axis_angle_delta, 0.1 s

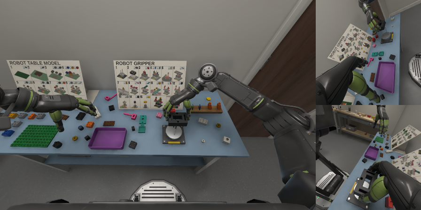R 392 -89 979, -40 0 -92, 1 100 -1, 78, tips 14 1 125, 21 94 126, 4 94 125, -13 94 122, -27 92 108. L 337 304 1039, 0 0 -100, -63 77 0, 96, tips 15 12 123, 21 -106 124, 4 -106 125, -13 -107 122, -28 -104 102. Base. Head 0 49. Camera 100 1 1401, 66 0 -75, 0 -100 0

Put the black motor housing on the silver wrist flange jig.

right position: -0.4 0.4 -0.3; rotation: 0.62 0.79 0.02 0.8; gripper: 6.3; thumb: 0.1 3.4 -0.3; index: -0.1 -1.8 0.0; middle: 0.0 -0.9 -0.1; ring: 0.1 -0.6 0.1; little: 0.0 0.1 0.0
head: -0.1 -0.1
